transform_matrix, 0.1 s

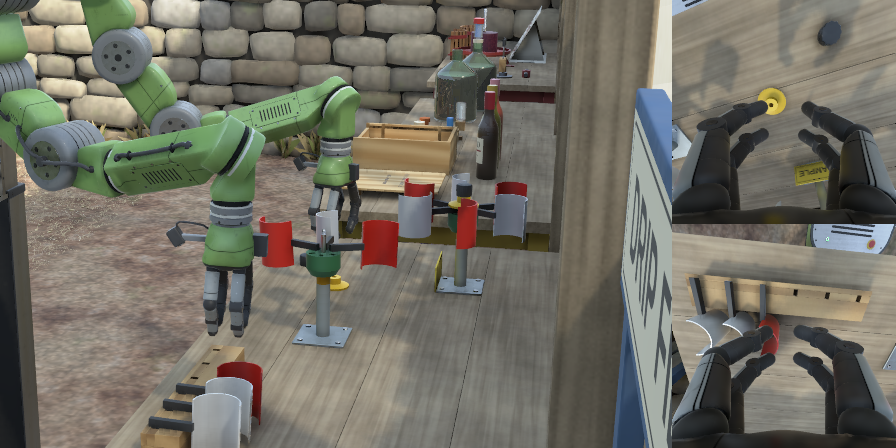R 481 -330 143, -4 -2 -100, -12 99 -1, 22, tips 18 -20 146, 18 19 146, -18 19 147, -18 -19 146. L 510 293 111, 0 0 -100, 31 95 0, 37, tips 19 27 147, 18 -26 147, -18 -26 147, -18 26 146. Base. Camera 929 -1780 718, -19 94 -27, 98 20 1
right matrix: -0.992 -0.123 -0.038 0.481 -0.123 0.992 -0.019 -0.330 0.040 -0.014 -0.999 0.143; gripper: 0.022; thumb: 0.018 -0.020 0.146; index: 0.018 0.019 0.146; middle: -0.018 0.019 0.147; ring: -0.018 -0.019 0.146
left matrix: -0.952 0.305 0.001 0.510 0.305 0.952 0.001 0.293 -0.001 0.001 -1.000 0.111; gripper: 0.037; thumb: 0.019 0.027 0.147; index: 0.018 -0.026 0.147; middle: -0.018 -0.026 0.147; ring: -0.018 0.026 0.146
base: 0.000 0.000 0.000

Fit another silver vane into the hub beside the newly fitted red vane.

right matrix: -0.996 -0.073 -0.045 0.467 -0.071 0.997 -0.034 -0.377 0.047 -0.031 -0.998 0.126; gripper: 0.023; middle: -0.018 0.018 0.147
left middle: -0.018 -0.027 0.146
